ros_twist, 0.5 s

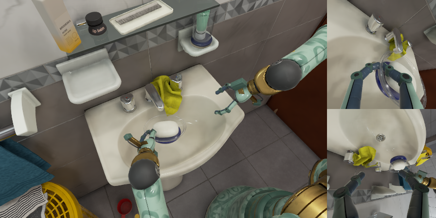R 377 136 147, 42 52 -74, -80 60 -4, 55, tips 0 -32 96, 0 33 97. L 417 342 80, 78 -34 -52, 2 -83 56, 0, tips 0 2 94, 0 -6 95. Camera 146 406 608, 51 -23 -83, -46 -89 -4

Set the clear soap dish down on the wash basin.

right_twist: {linear: {x: 0.000, y: -0.001, z: 0.001}, angular: {x: 0.00, y: 0.00, z: 0.00}}
right_gripper: {position: 0.054}
right_thumb: {thumb_x: 0.000, thumb_y: 0.000, thumb_z: 0.000}
right_index: {index_x: 0.000, index_y: 0.000, index_z: 0.000}
left_twist: {linear: {x: 0.099, y: 0.185, z: -0.029}, angular: {x: 0.00, y: 0.01, z: 0.55}}
left_gripper: {position: 0.000}
left_thumb: {thumb_x: 0.000, thumb_y: 0.000, thumb_z: 0.000}
left_index: {index_x: 0.000, index_y: 0.000, index_z: 0.000}
